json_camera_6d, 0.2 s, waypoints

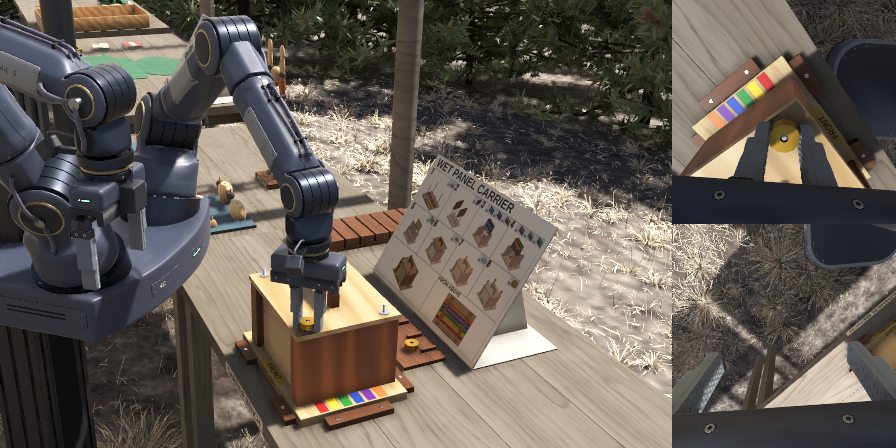R -292 47 1073, -2 91 41, 27 -39 88, 110. L -45 156 1305, -2 91 41, -95 -14 26, 24. Base. Camera 1629, 2 -91 -41
{"right": {"position": [-0.292, 0.047, 1.073], "rotation": [-0.962, -0.133, 0.238, 0.271, -0.388, 0.881], "gripper": 0.110}, "left": {"position": [-0.045, 0.156, 1.305], "rotation": [-0.301, 0.389, -0.871, -0.953, -0.145, 0.264], "gripper": 0.024}, "base": [0.000, 0.000, 0.000]}

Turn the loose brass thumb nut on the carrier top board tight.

{"right": {"position": [-0.292, 0.047, 1.073], "rotation": [-0.962, -0.133, 0.238, 0.271, -0.387, 0.881], "gripper": 0.110}, "left": {"position": [-0.045, 0.157, 1.305], "rotation": [-0.733, 0.264, -0.627, -0.680, -0.315, 0.662], "gripper": 0.000}, "base": [0.000, 0.000, 0.000]}
